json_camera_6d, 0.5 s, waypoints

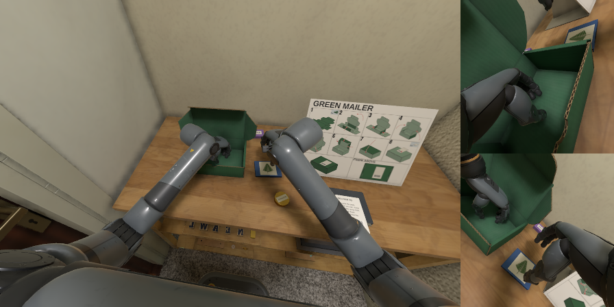R 145 -2 640, -1 63 78, -16 -77 62, 70, tips 17 3 124, 27 90 125, 6 90 125, -16 90 121. L -39 18 765, 0 64 77, -69 55 -47, 32, tips 15 -22 124, 26 -70 125, 6 -71 124, -15 -72 121. Base. Head 8 50. Camera 616, 0 -64 -77
{"right": {"position": [0.145, -0.002, 0.640], "rotation": [-0.987, 0.118, -0.105, -0.158, -0.769, 0.620], "gripper": 0.070, "thumb": [0.017, 0.003, 0.124], "index": [0.027, 0.090, 0.125], "middle": [0.006, 0.090, 0.125], "ring": [-0.016, 0.090, 0.121]}, "left": {"position": [-0.039, 0.018, 0.765], "rotation": [0.722, 0.532, -0.442, -0.692, 0.551, -0.466], "gripper": 0.032, "thumb": [0.015, -0.022, 0.124], "index": [0.026, -0.070, 0.125], "middle": [0.006, -0.071, 0.124], "ring": [-0.015, -0.072, 0.121]}, "base": [0.000, 0.000, 0.000], "head": [0.141, 0.874]}

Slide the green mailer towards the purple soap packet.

{"right": {"position": [0.170, 0.003, 0.636], "rotation": [-0.993, 0.083, -0.080, -0.115, -0.769, 0.628], "gripper": 0.070, "thumb": [0.017, 0.003, 0.124], "index": [0.027, 0.090, 0.125], "middle": [0.006, 0.090, 0.125], "ring": [-0.016, 0.090, 0.121]}, "left": {"position": [-0.014, 0.023, 0.770], "rotation": [0.689, 0.556, -0.464, -0.725, 0.525, -0.446], "gripper": 0.032, "thumb": [0.017, -0.023, 0.124], "index": [0.026, -0.071, 0.125], "middle": [0.006, -0.072, 0.124], "ring": [-0.015, -0.071, 0.121]}, "base": [0.000, 0.000, 0.070], "head": [0.143, 0.873]}
